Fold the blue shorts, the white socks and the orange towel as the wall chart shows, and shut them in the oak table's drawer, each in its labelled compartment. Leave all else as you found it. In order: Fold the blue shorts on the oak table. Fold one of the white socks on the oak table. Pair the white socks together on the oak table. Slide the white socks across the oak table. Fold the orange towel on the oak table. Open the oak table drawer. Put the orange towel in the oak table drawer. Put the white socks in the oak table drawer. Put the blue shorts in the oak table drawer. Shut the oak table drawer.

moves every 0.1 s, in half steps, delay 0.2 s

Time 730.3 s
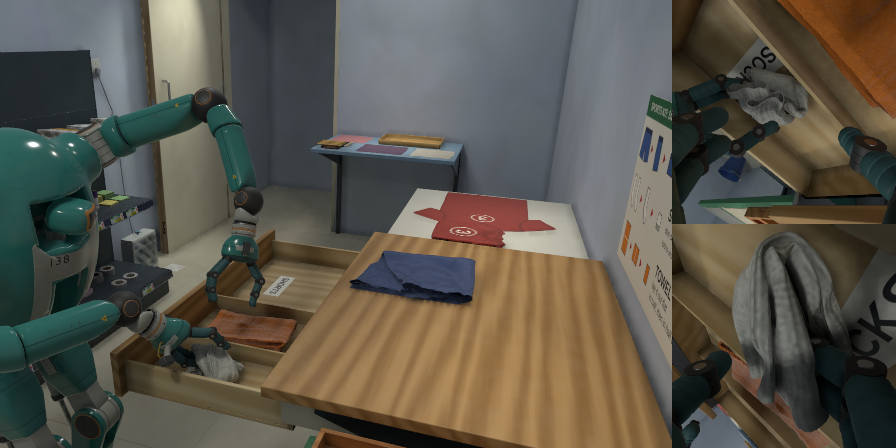C519 R432676517562569536425566503034t500452646i512502643m488503643e345628442 L442651540490588454587531539081t500550646i512451647m488452647e418548613

R480500500498494510500
R479500502497494512500
R479498502495494511500
R479498502495496511500
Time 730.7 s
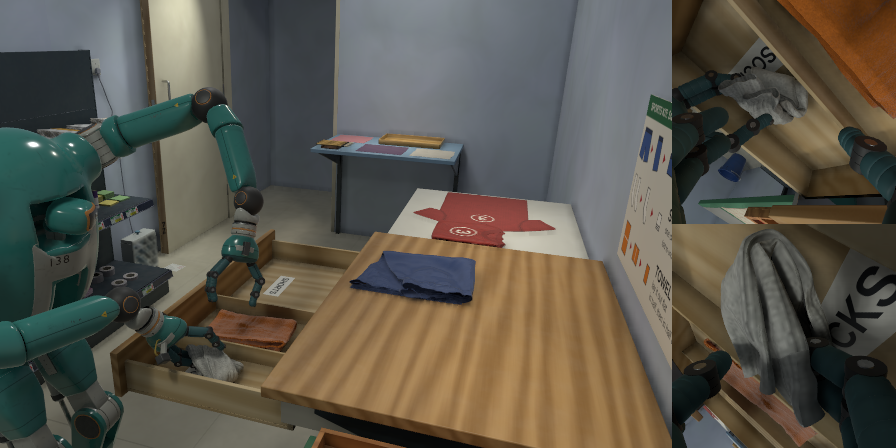C519 R428676517556574537420561499034t500452646i512502643m488503643e347625440 L443651540490588454587531538081t500550646i512451647m488452647e418548613

R477498498495496511500
R477496498494496513500
R478496499496494514500
R478496501496494514500
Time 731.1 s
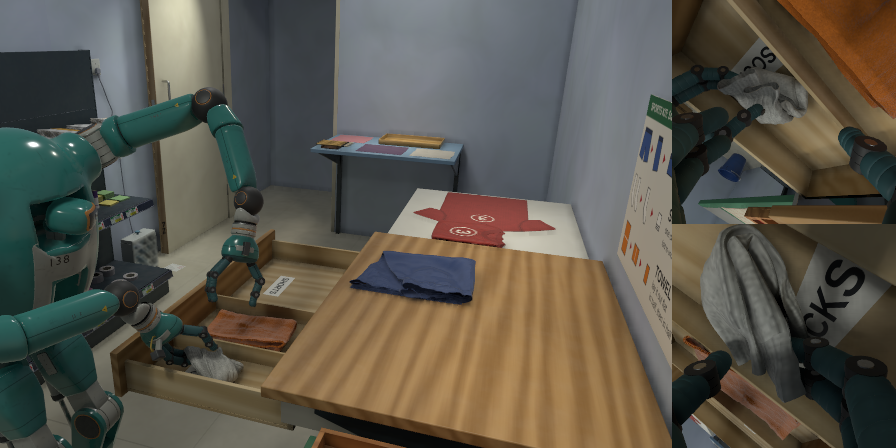C519 R424676518549579536416555494034t500452646i512502643m488503643e348622439 L443651540490588454587531539081t500550646i512451647m488452647e418548613

R478496499495496511500
R485498500
hold
hold
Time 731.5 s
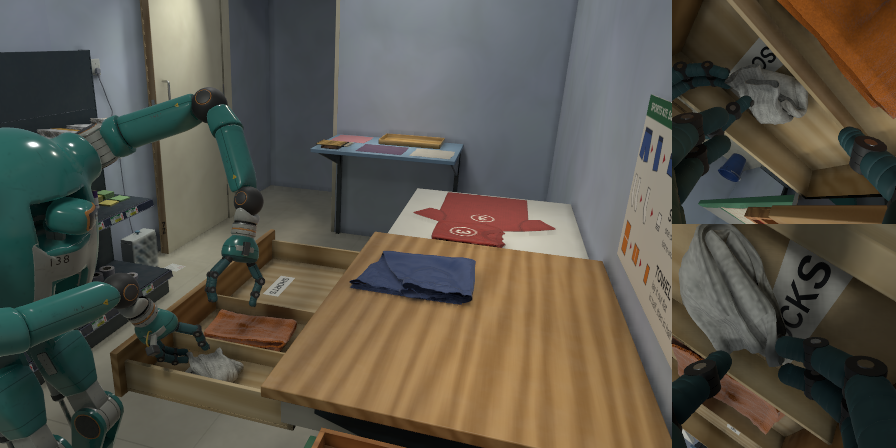C519 R418675517540585534412546489034t500452646i512502643m488503643e350618438 L443651540490588454587531539081t500550646i512451647m488452647e418548613

hold
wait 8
R501478494502510505500t500512500i500527504m500527504
R499456488504520511500t500503500i500536504m500535504
R498446486506524511500t500492500i500540503m500540503
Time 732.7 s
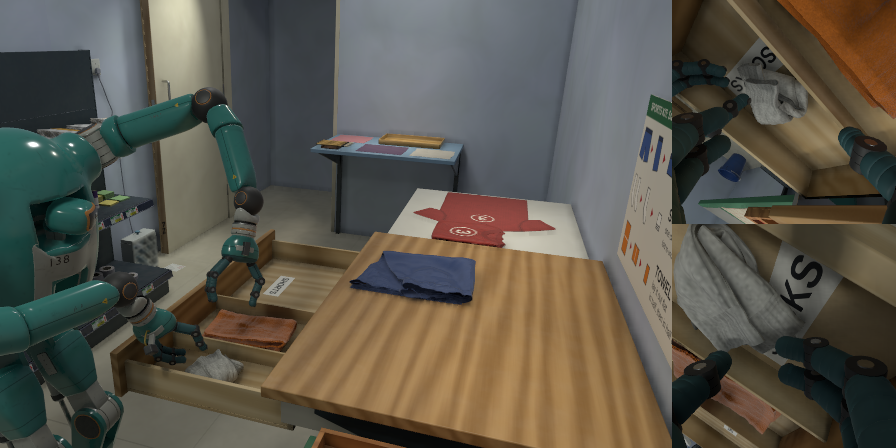C519 R417675517539585534411545489034t500452646i512502643m488503643e350618438 L442651540490588454587531538081t500550646i512451647m488452647e418548613

R496448485506526511500t500487500i500531500m500531500
R498448484506526511500i500520499m500520499
R499450487506526511500
R501464492508526510500
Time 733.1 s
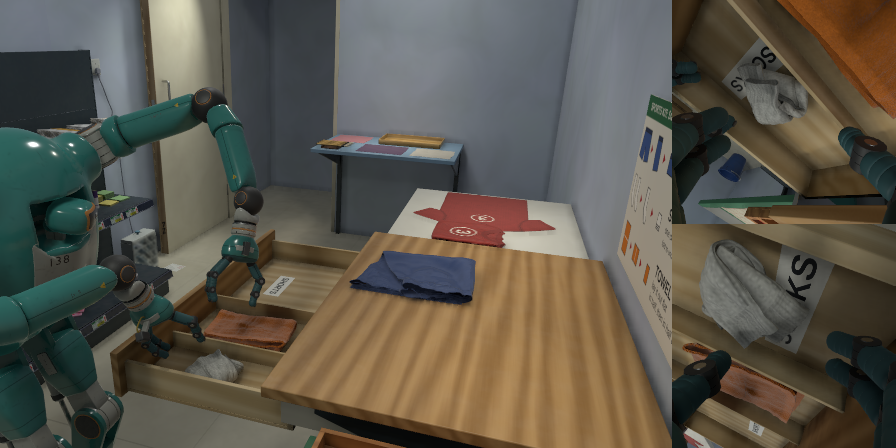C519 R417665514538587531408538505078t500449646i512544648m488544648e351614436 L442651540489588454587531538081t500550646i512451647m488452647e418548613

R505478494508528510500
R509486495508530510500
R510486498509532509500e505510509
R510486498509532509500e505512509
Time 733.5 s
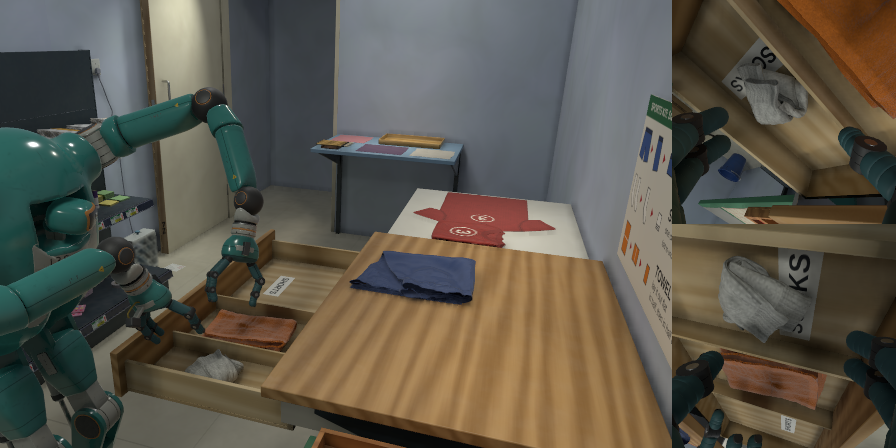C519 R417657512537588528408530526091t500445646i512554647m488554647e352611435 L442651540489588454587531539081t500550646i512451647m488452647e418548613

R509486495509530509500
R509486495509530509500
R510486498509530509500
R510486498509530509500
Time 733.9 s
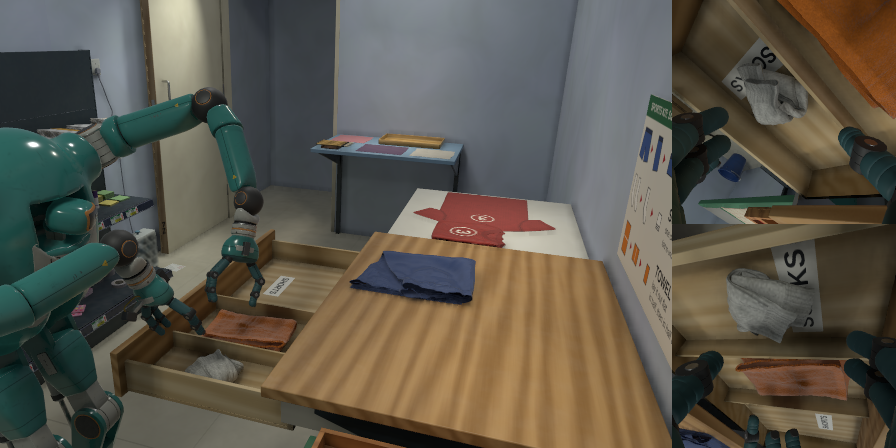C519 R419654511538589526415522548091t500445646i512554646m488554647e353612437 L442651540489588454587531538081t500550646i512451647m488452647e418548613

R509486495509530509500
R509486495509530509500
R508486497509530509500
R510486498509530509500
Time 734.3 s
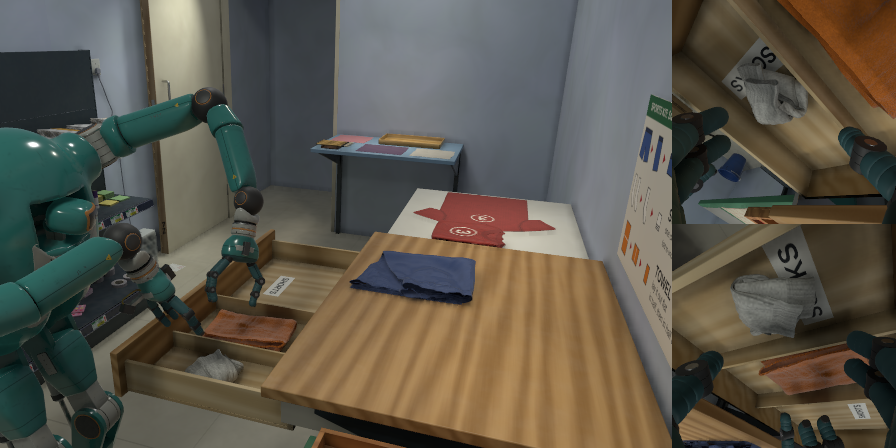C519 R421651510538590524427512568091t500445646i512554646m488554647e355613438 L443651540490588454587531538081t500550646i512451647m488452647e418548613

R510484498509532509500
R509486495509532509500
R509486495509530509500
R508486497509530509500
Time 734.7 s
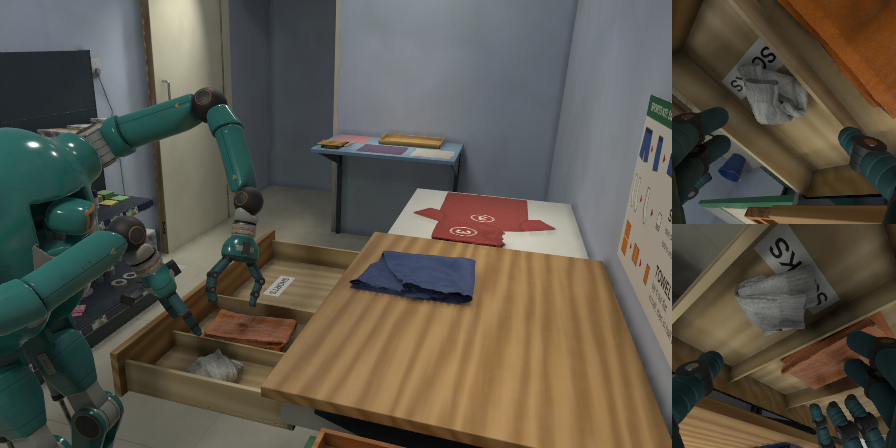C519 R423647510537590522445503583091t500445646i512554646m488554647e357613440 L442651540490588454587531539081t500550646i512451647m488452647e418548613

R508488497507528508500
R505492498505518504500
R503496499
hold
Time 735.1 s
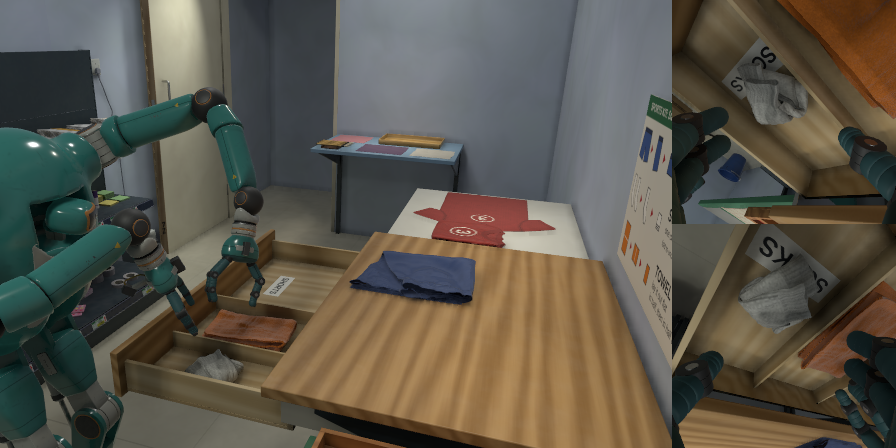C519 R425645509536591519465494593091t500445646i512554646m488554647e359613442 L442651540490588454587531539081t500550646i512451647m488452647e418548613

hold
R497504503502508505500t500507500i500495500m500496500 L499498506
R493510506501516512500 L501496513
R491512509502518514500i500495500m500496500 L502494516
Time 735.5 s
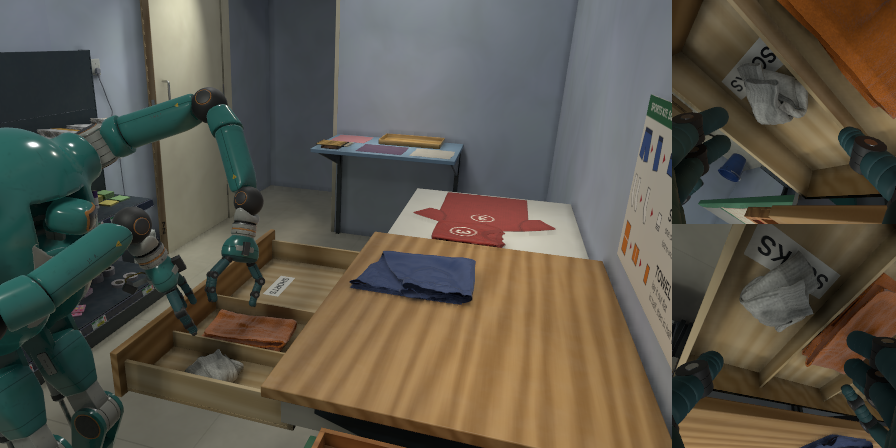C519 R425644509536591519468493594091t500445646i512554646m488554647e359613442 L442651540489588454587531538081t500550646i512451647m488452647e418548613

R491510509502518514500t500501500i500495500m500496500 L500496515
R491510509503518512500i500495500m500496500 L500496515
R492512507501520512500t500501500i500495500m500496500 L500496515
R490512507501520513500t500502500i500495500m500496500 L500496515
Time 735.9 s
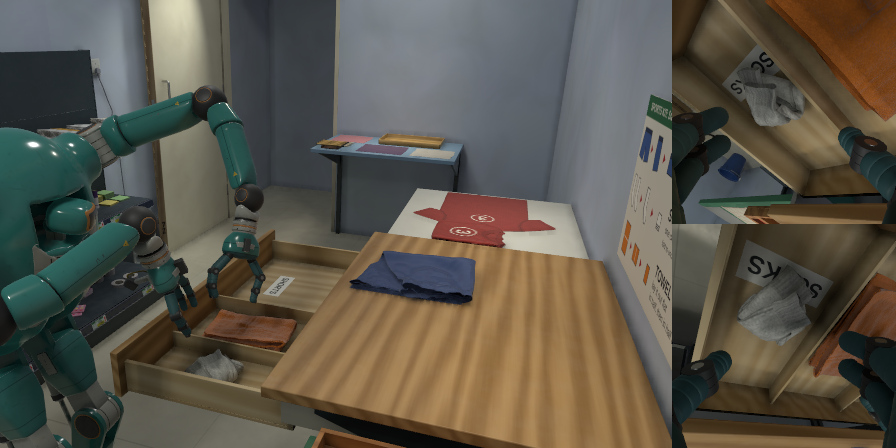C519 R423646510529594516482488598079t500451646i512547646m488549647e361614445 L442650543490588454587531539081t500550646i512451647m488452647e417547616

R492510507502518514500t500503500i500495500m500495500 L499496517
R492512507503518512500t500503500i500495500m500495500 L500494515e497500521
R492512507503520512500t500503500i500495500m500495500 L501494513e498502519
R490512507501520513500t500503500i500495500m500495500 L500498509e499502513
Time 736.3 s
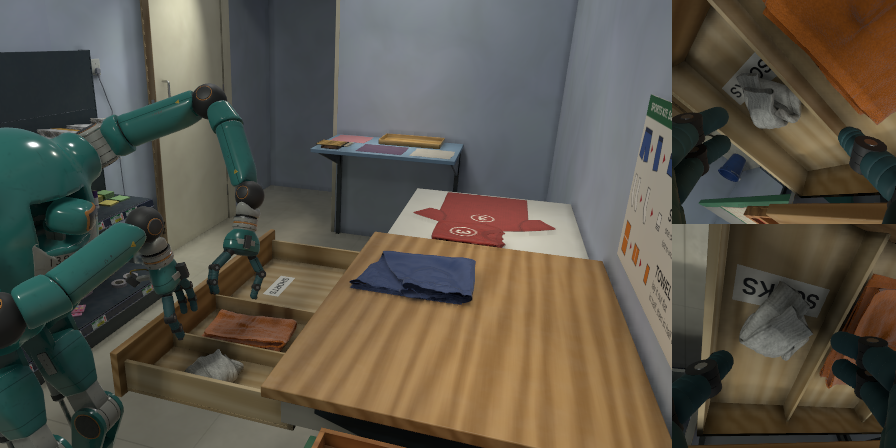C519 R421649512522596514497486599072t500453646i512541646m488544647e363615448 L442649547490588454587530539081t500550646i512451647m488452647e416546619

R492510507501518513500t500504500i500495500m500495500 L498500504e500502504
R491510509503518512500t500505500i500495500m500495500
R492510507503520512500t500505500i500495500m500495500e507502508
R492512507502520514500t500505500i500495500m500495500e508490501
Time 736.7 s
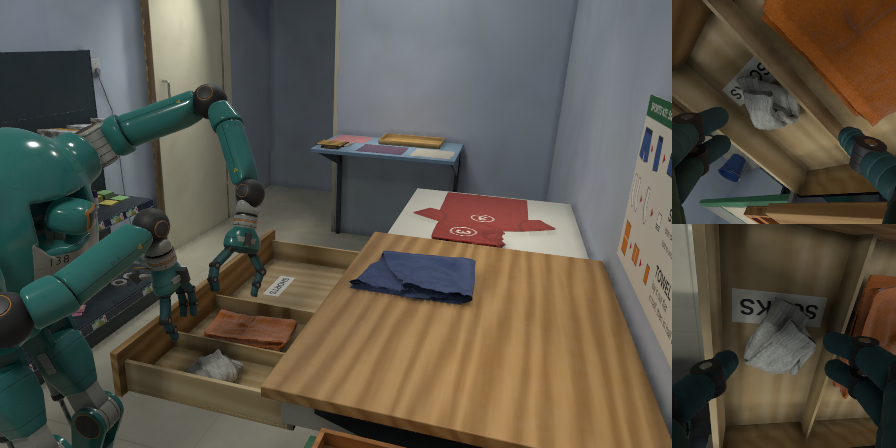C519 R419651514515598513513485598062t500457646i512536646m488538647e365617451 L442648548489588454587531539081t500550646i512451647m488452647e416546622

R492512507502518514500t500505500i500495500m500495500
R492510507501518512500t500505500i500495500m500495500
R490512507503518512500t500505500i500495500m500495500 L500502500
R490510507502518514500t500505500i500495500m500494500e505496502
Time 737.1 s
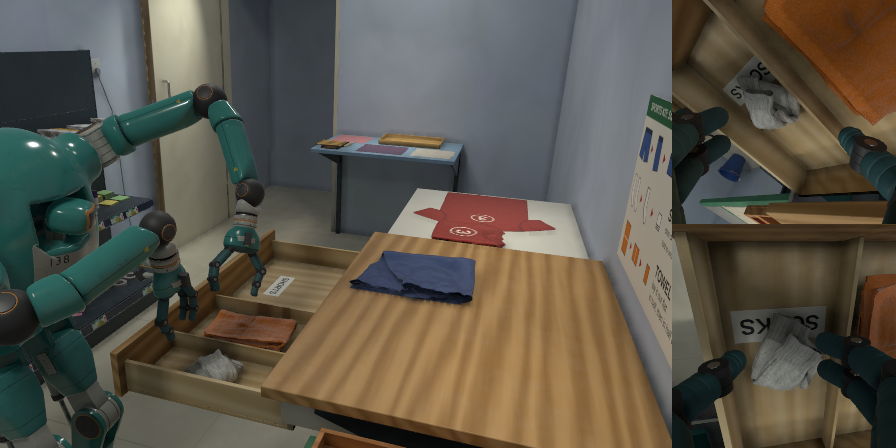C519 R417654515507599513528485595051t500464646i512530647m488532647e367616453 L442648548490588454587530539081t500550646i512451647m488452647e416546622

R493510506502520514500t500505500i500495500m500494500e507484499
R493512506501520512500t500506500i500495500m500494500e506490501
R492512507501520512500t500506500i500495500m500494500
R490512508502518514500t500506500i500495500m500494500
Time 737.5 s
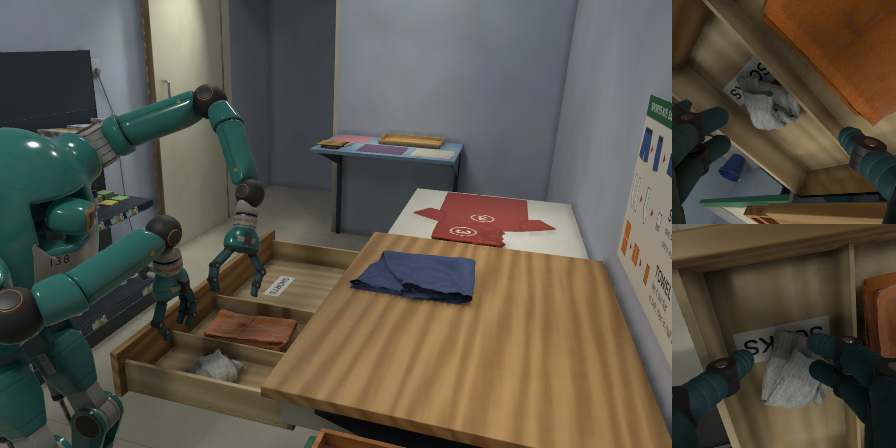C519 R415656517499599514543487589038t500470646i512524647m488526647e368616454 L442648548490588454587530539081t500550646i512451647m488452647e416546622

R492508507503518512500t500506500i500495500m500494500
R492512507503518512500t500506500i500495500m500494500
R492514507501518512500t500506500i500495500m500494500
R494518504501512507500t500506500i500495500m500494500
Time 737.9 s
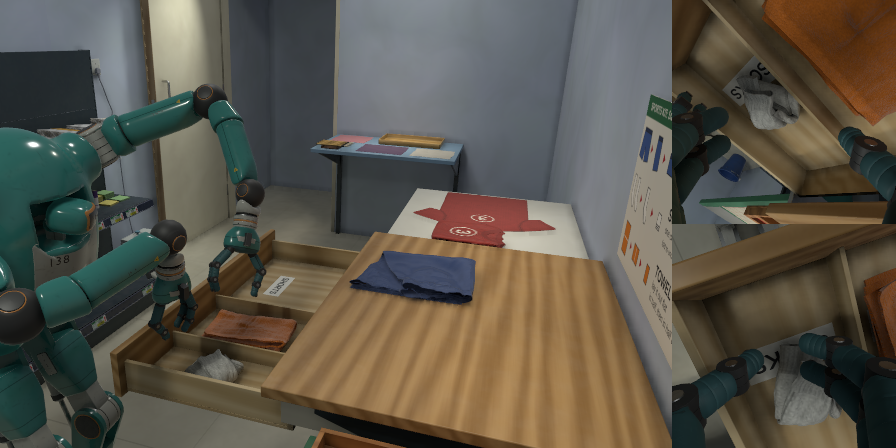C519 R413658518493598516554490583026t500476646i512519647m488520647e368617455 L442648548490588454587530539081t500550646i512451647m488452647e416546622

R497524503501504503500t500506500i500495500m500494500
R497528501t500506500i500495500m500494500
R499528502t500506500i500495500m500494500
R498528504t500506500i500495500m500494500
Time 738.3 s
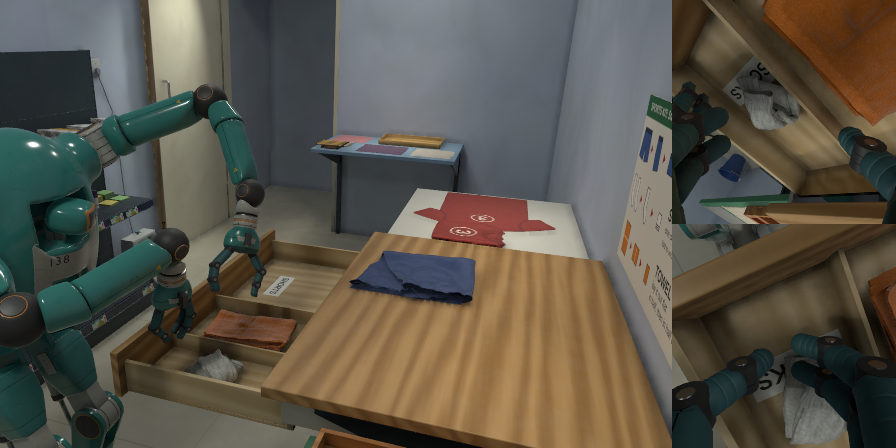C519 R412663519489598518562493578011t500485646i512513647m488512647e367620456 L442648548490588454587530539081t500550646i512451647m488452647e416546622

R498528504t500506500i500495500m500495500
R499528502t500506500i500495500
R499528502t500507497i500495498m500494497
R498528504t500514493i500489495m500488494
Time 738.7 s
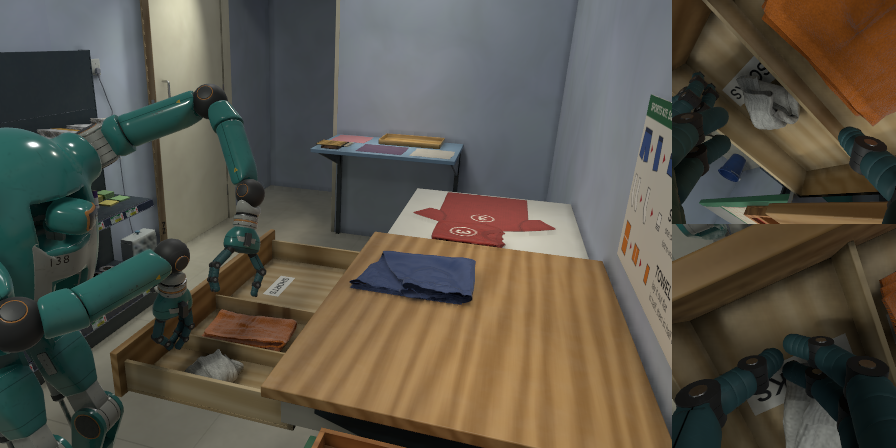C519 R412669520489598518562493578000t500492646i512507647m488505647e366622457 L442648548490588454587531539081t500550646i512451647m488452647e416546622

R499526502t500517490i500486493m500486493
R499524502
R500524500t500509496i500493497m500493497
R500524500t500501499i500499500m500499499
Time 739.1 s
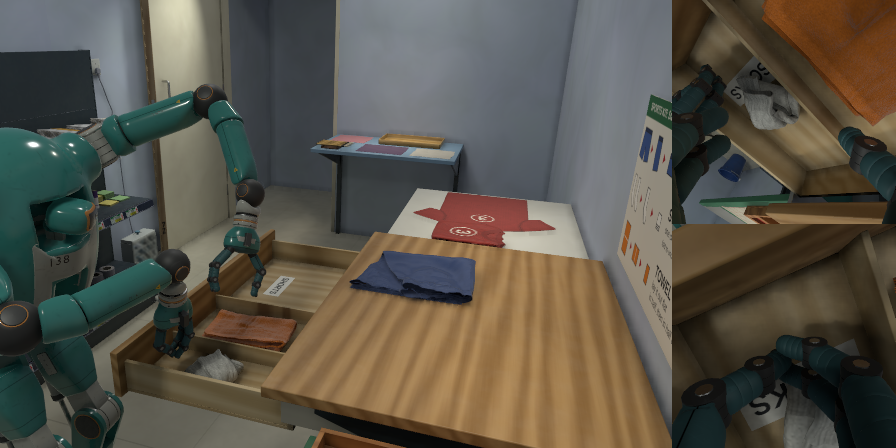C519 R411675520489598518562493578000t500497644i512502645m488502646e365625458 L442648548490588454587531539081t500550646i512451647m488452647e416546622

R500522500t500499500i500501501m500501500
R500522500
R500520500
R500512500m500499500
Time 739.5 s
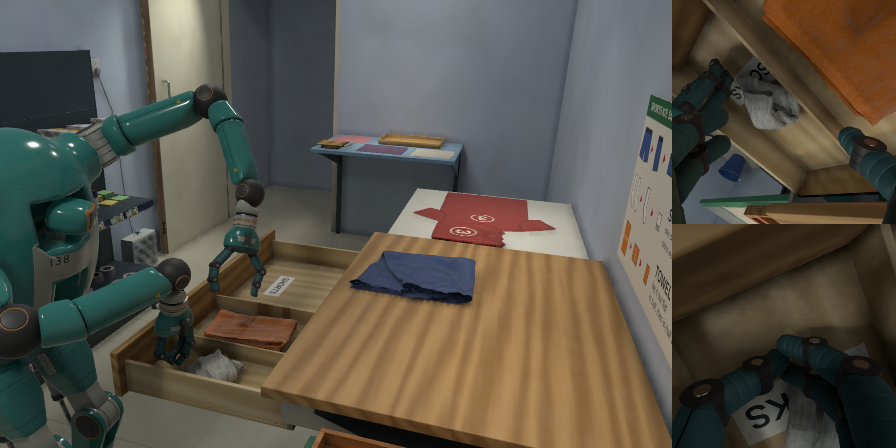C519 R411679520489598518562493578000t500495644i512503646m488503646e364626459 L442648548490588454587531539081t500550646i512451647m488452647e416546622

R500504500
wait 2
R503502499
R507502499
R510502498
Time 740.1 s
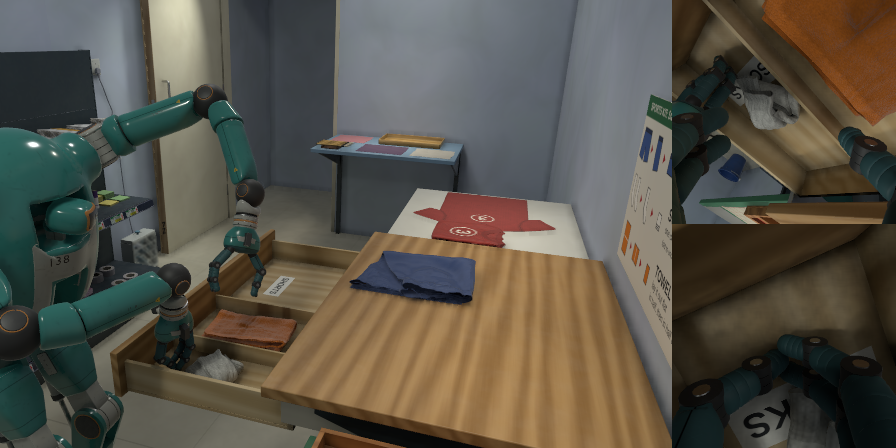C519 R411682520489598518562493578000t500495644i512504646m488503646e363627459 L442648548490588454587530539081t500550646i512451647m488452647e416546622

R508500497t500502499i500499499m500498499
R508500497
R509500495
R509500495t500502500
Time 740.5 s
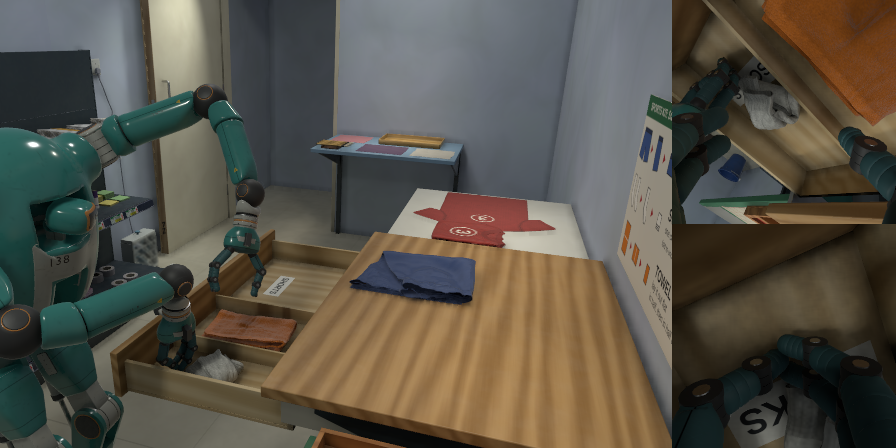C519 R413683520489598518562493578000t500495644i512503646m488503646e364627460 L442648548490588454587531539081t500550646i512451647m488452647e416546622

R509500495i500499500
R511500496t500506498i500496499m500494498
R511500496t500514492i500489495m500487494
R511500496t500522486i500483490m500480490
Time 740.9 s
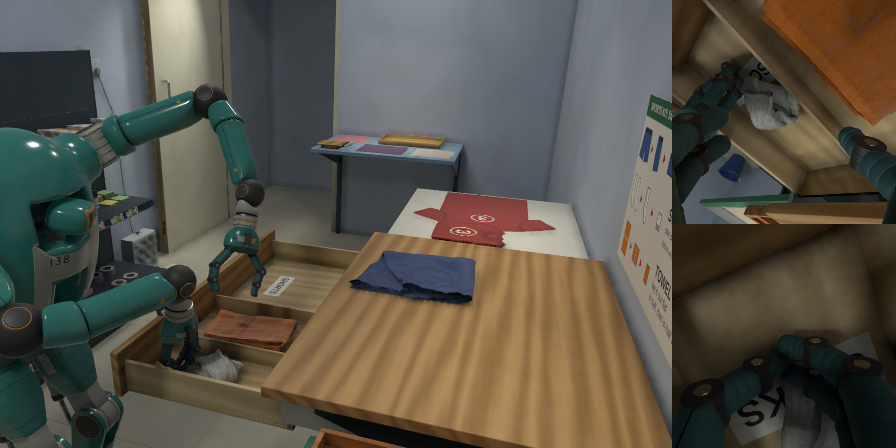C519 R415683519489598518562493578000t500495645i512504646m488503646e364627460 L442648548490588454587531539081t500550646i512451647m488452647e416546622

R509500495i500483491
R500496500
R489492504t500519488i500485492
R486492507
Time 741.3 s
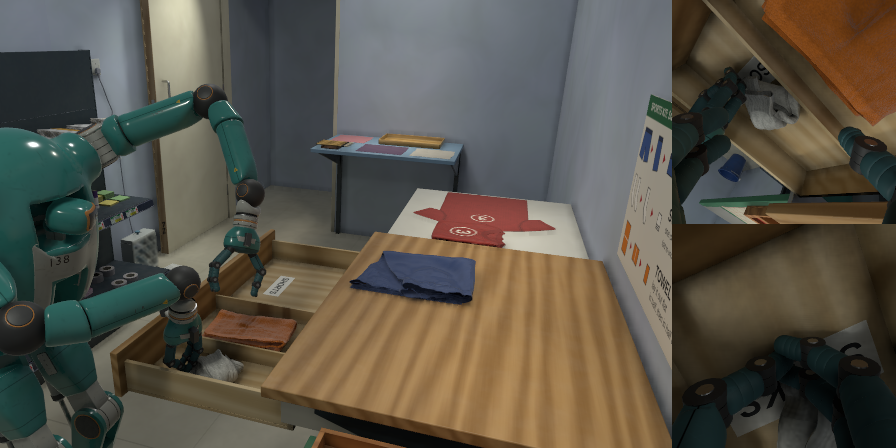C519 R417683518489598518562493578000t500498643i512501645m488500645e365626461 L442648548490588454587531539081t500550646i512451647m488452647e416546622

R487490505
R492480503
R497472503
R499466502t500512493i500491495m500491494
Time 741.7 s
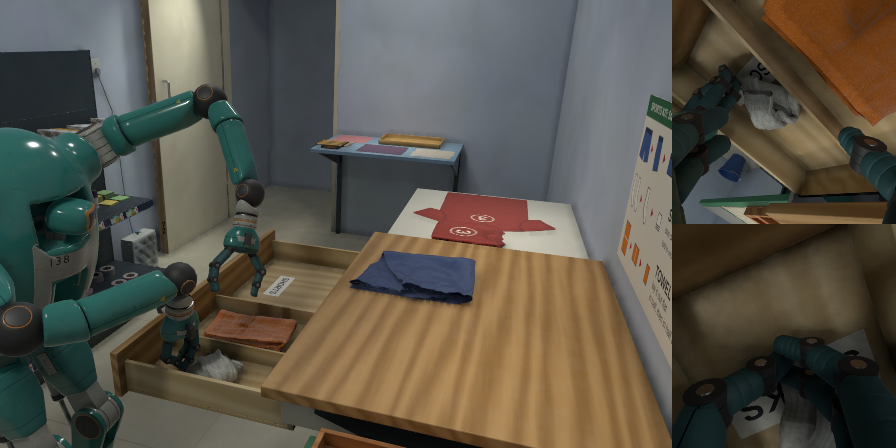C519 R415681519489598518562493578000t500498643i512501645m488500645e365626460 L442648548490588454587531539081t500550646i512451647m488452647e416546622

R497466501t500508495i500495497m500495496
R497466501t500504498i500498499m500497498
R500464500t500502498i500499499m500499499
R505454498t500498500i500502500m500501500
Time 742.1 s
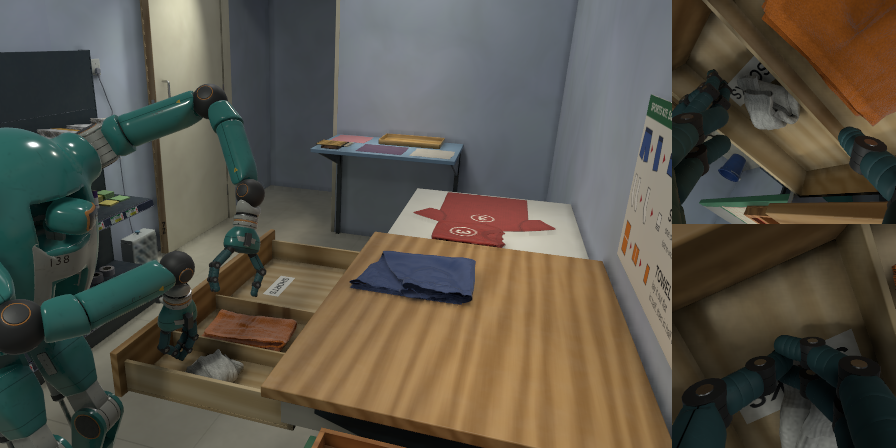C519 R414674519489598518562493578000t500498643i512502645m488501645e366624459 L442648548490588454587531539081t500550646i512451647m488452647e416546622

R507444494m500501500
R510440493
R510438493e520456489
R510438493i500501501e522444486
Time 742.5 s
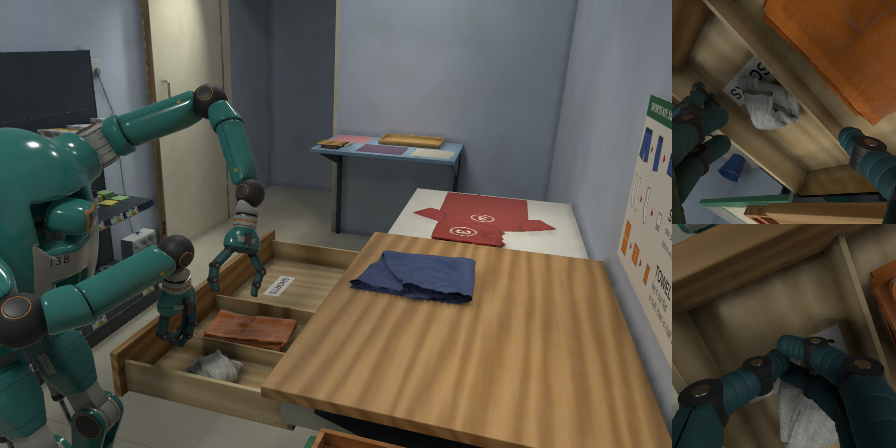C519 R415664519489598518562493578000t500496643i512503645m488503646e368620458 L442648548490588454587531539081t500550646i512451647m488452647e416546622

R510442493e518452490
R506464496
hold
hold
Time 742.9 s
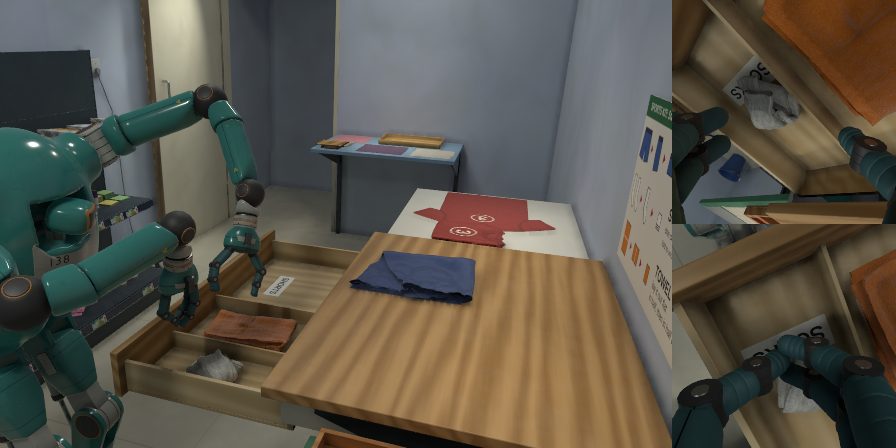C519 R417651517489598518562493578000t500495643i512504646m488503646e372610455 L442648548490588454587530539081t500550646i512451647m488452647e416546622

hold
R500500500m500501500 L511478505498498495500t500496500i500504500m500504500e493492521
Rt500499500i500499500 L519458511496496489500t500495500i500505500e487484534
L523448513493496486500m500505500
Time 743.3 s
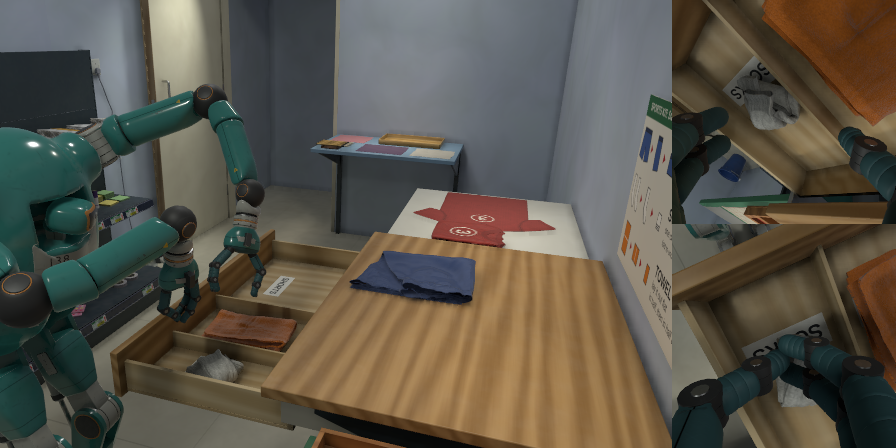C519 R417650517489598518562493578000t500495643i512504646m488503646e372609455 L443648548490588454587530539081t500550646i512451647m488452647e416546622

L523450513492496488500i500505500m500505500
L526448512494496489500t500498500i500505500m500505500e480482539
L523450513494496489500t500498500i500505500m500505500
L523450513494496489500t500496500i500505500m500505500e481488537
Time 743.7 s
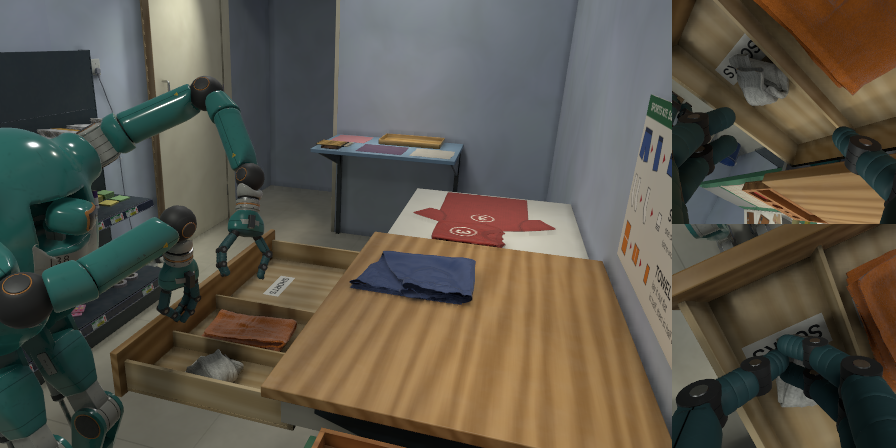C519 R417650517489598518562493578000t500495643i512503646m488503645e372610455 L448637551500586449588524540071t500545646i512457647m488457647e413542629

L523450513494496489500t500495500i500505500m500505500e482490536
L526450512492496488500t500495500i500505500m500505500
Rm500500501 L524454511494496489500t500495500i500505500m500505500
Rt500501501 L513470506497498492500t500495500i500505500m500505500
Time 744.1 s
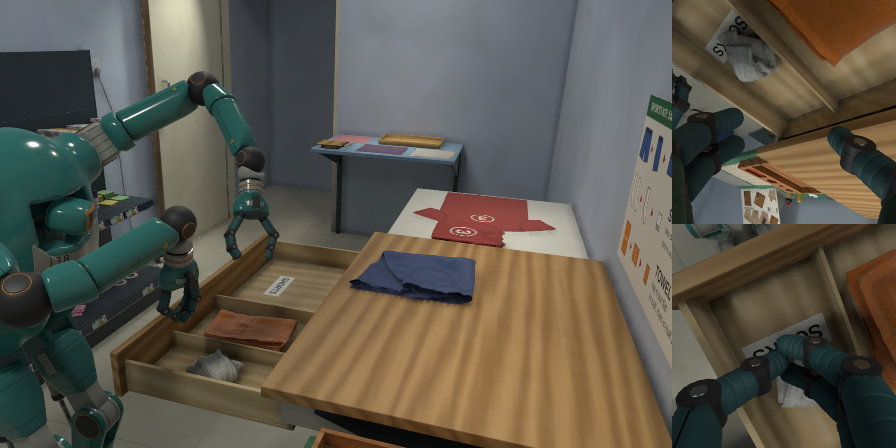C519 R417650517489598518562493578000t500495643i512503646m488503645e372609455 L453626554509584446589518542061t500541646i512463647m488463647e409539637

Rt500501500 L504490502t500495500i500505500m500505500
Lt500495500i500505500m500505500
Lt500495500i500505500m500506500
Ri500499500 Lt500495500i500505500m500506500
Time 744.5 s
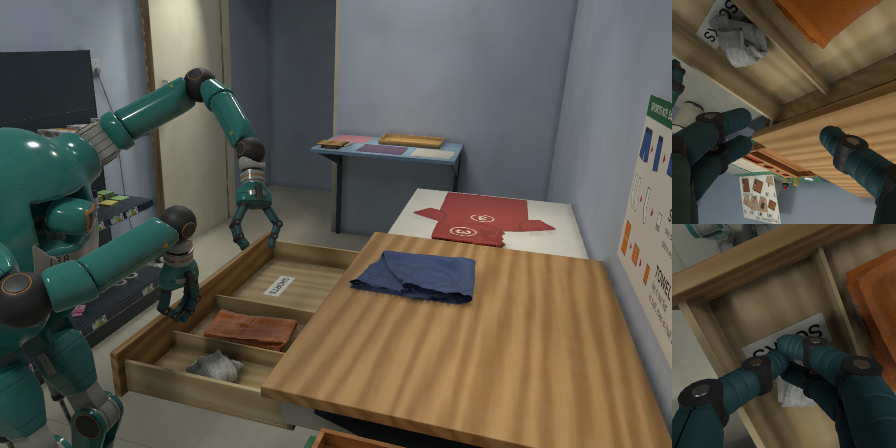C519 R417650517489598518562493578000t500495644i512503646m488504646e372609455 L456620555513582444589514543049t500535646i512469647m488469647e406537640

Rm500499500 Lt500495500i500506500m500506500
Rm500499499 Lt500495500i500506500m500506500
Lt500495500i500506500m500506500
L502498495498500499500t500495500i500506500m500506500
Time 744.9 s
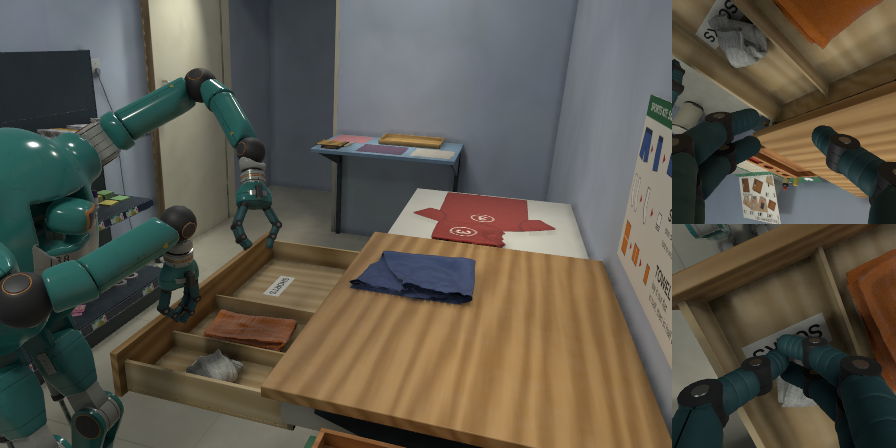C519 R417650517489598518562493578000t500495644i512503646m488503646e372609455 L456621555513582444589514543036t500529646i512475647m488476647e406537640

Rt500501500 L507492485493502497500t500495500i500506500m500506500
Rm500499500 L513484475488504492500t500495500i500506500m500506500
L521474463485504489500t500495500i500506500m500506500
L526466452480504486500t500495500i500506500m500506500e509508489
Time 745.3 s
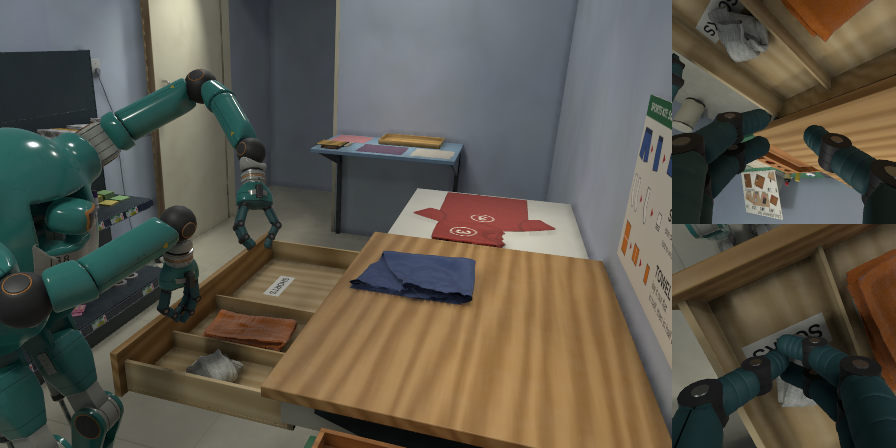C519 R417650517489598518562493578000t500495644i512503646m488503646e372609455 L457619553514580441590514541023t500523646i512482647m488483647e406538640

L532458444475504482500t500495500i500506500m500506500e510508487
L540450441472502479500t500495500i500506500m500506500e514518489
L550444439472500474500t500495500i500506500m500506500e517522486
L558432440469498471500t500495500i500506500m500506500e516520485
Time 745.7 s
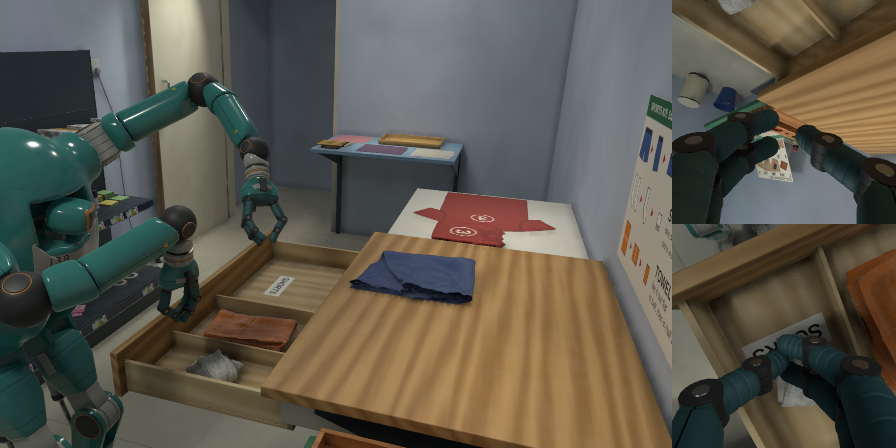C519 R417650517489598518562493578000t500495644i512503646m488503646e372609455 L463611542521568429592510537010t500517646i512489647m488490647e408540638

L563432447470492469500t500495500e517526488
L573428456471486467500t500495500m500502499e517528486
L580432468474480466500t500495500e517530486
L585438481479474469500t500498499i500502499m500501499
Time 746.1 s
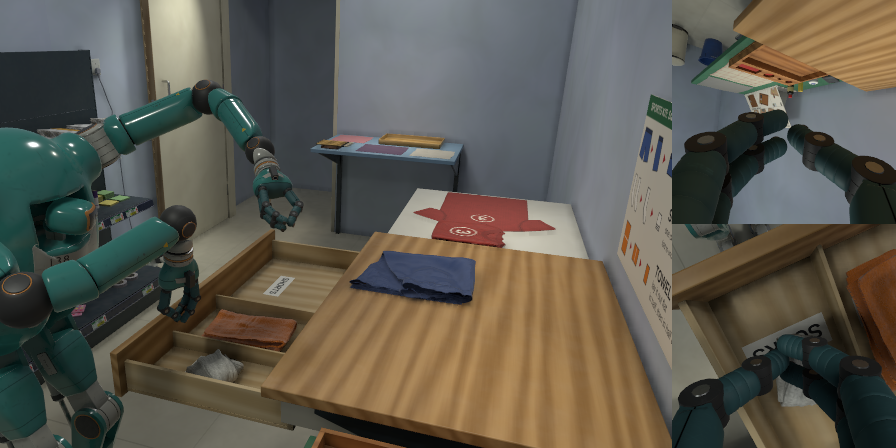C519 R417650517489598518562493578000t500495644i512503646m488503646e372609455 L476596529536545418592498539000t500510646i512495647m488496647e412545635

L589446497485468471500t500492496i500507496m500507497
L591456513489464475500t500485491i500513493m500513494e517540488
L589476527497462483500t500480488i500516491m500516491e517546488
L583498540503460493500t500488493i500510495m500510495e517546488
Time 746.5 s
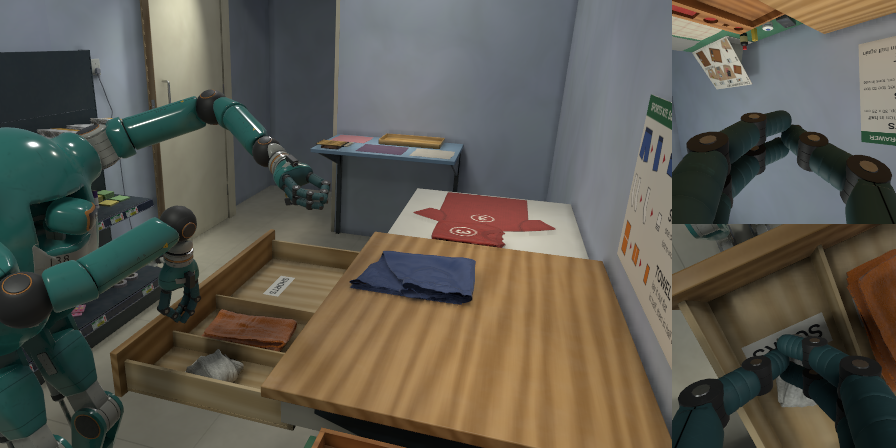C519 R417650517489598518562493578000t500495644i512503646m488503646e372609455 L495583526559523423580485558000t500506644i512498646m488498646e416551631

L574514549509460500500t500495498i500504498m500504498e515544487
L564538553514464508500t500502501i500499501m500499501e515548487
L550546555518468515500t500502501i500499501m500498501e509544489
L535568553521474522500m500499500e509544489
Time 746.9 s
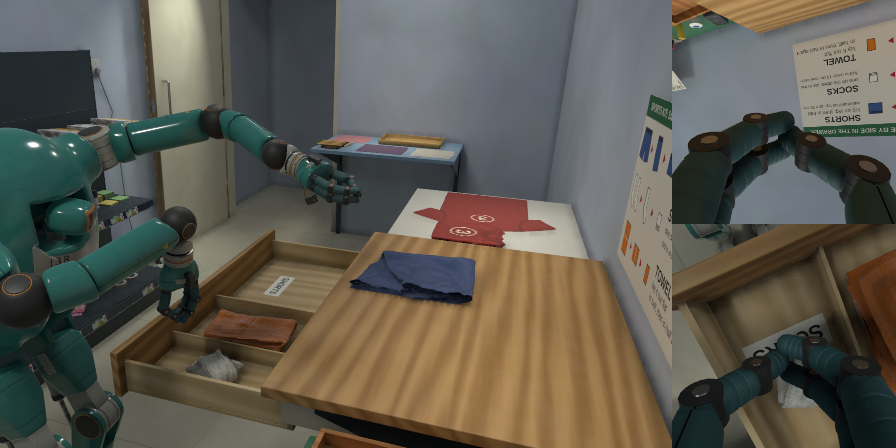C519 R417650517489598518562493578000t500495644i512503646m488503646e372610455 L511584535578523441563481576000t500505643i512499645m488499645e419560628

R500500500i500499499 L522572547521482527500e507540490
Rm500498499 L508580541519488531500e506538492
L496574533516494532500e503534493
L488576527516500532500e502534495
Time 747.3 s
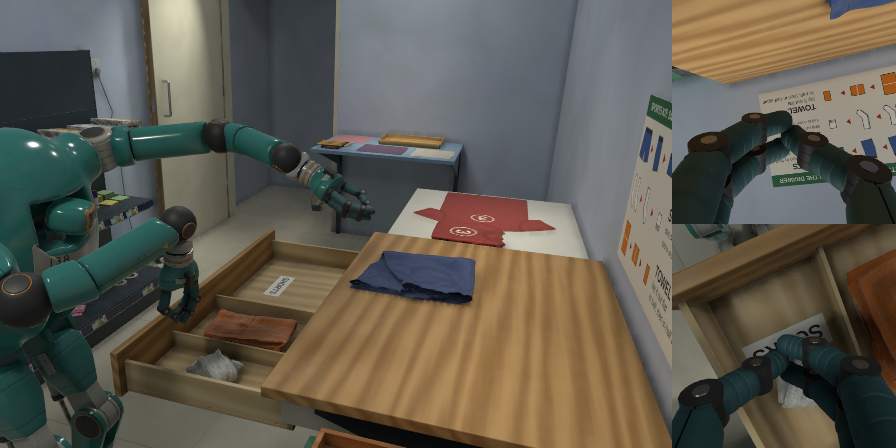C519 R417650517489598518562493578000t500495644i512503646m488503646e372610455 L519597547582542461550479584000t500506644i512498646m488498646e421570626

L480568520513504530500m500501500e502530495
L477560516509508528500e502526496
L478546510506508525500e502520496
L478540505506508520500e502518496
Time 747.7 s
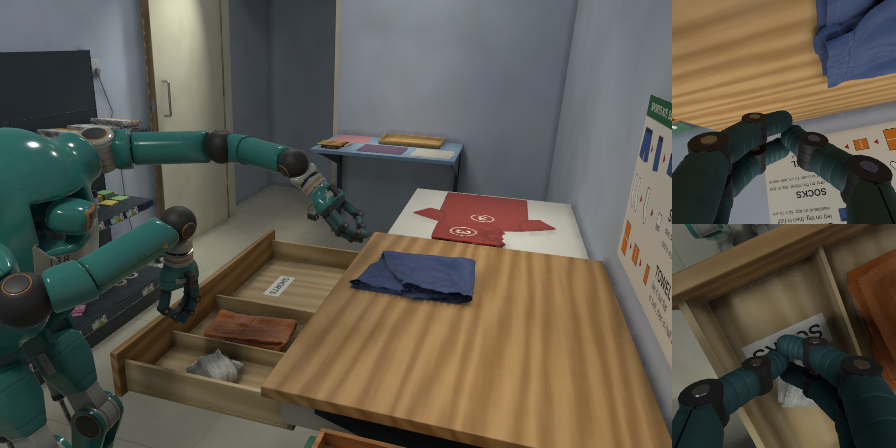C519 R417650517489598518562493578000t500495644i512503646m488503646e372610455 L516615553568566468555482581000t500506644i512498646m488498646e422577625

L481530503504508515500t500499500e501514498
L488514503502506510500
L495508502
L500504500499500502500
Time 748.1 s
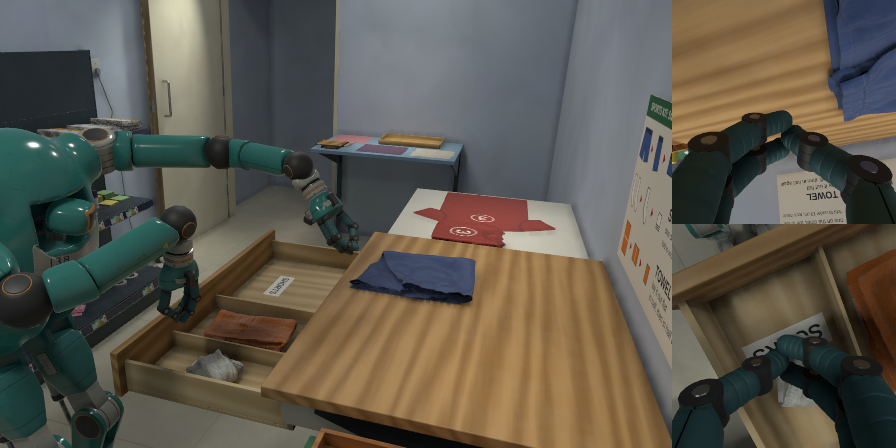C519 R417649517489598518562493578000t500495644i512503646m488503646e372610455 L511623555556576467562488577000t500506644i512498646m488498646e422581624

L500502500
L500500500
hold
hold
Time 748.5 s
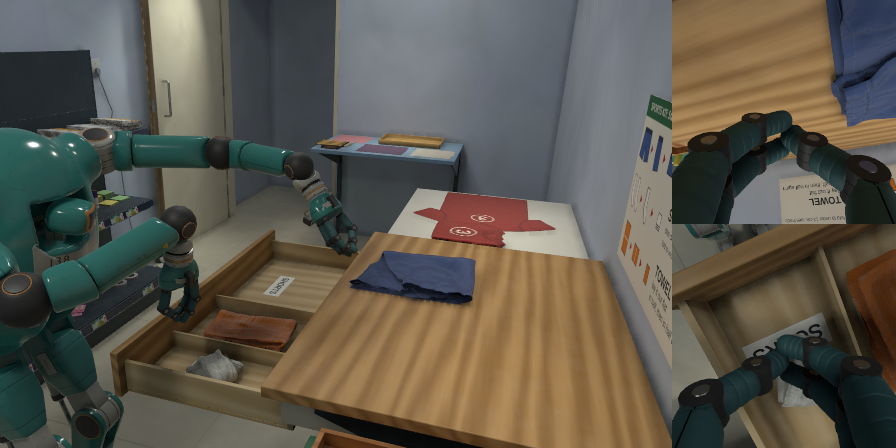C519 R417650517489598518562493578000t500495644i512503646m488503646e372609455 L511624555555577466563489577000t500506644i512498646m488498646e422581624

R508490501495490491500
R519482502490482482500
R523476504488478479500
R523478504486476478500
R523478504486476478500
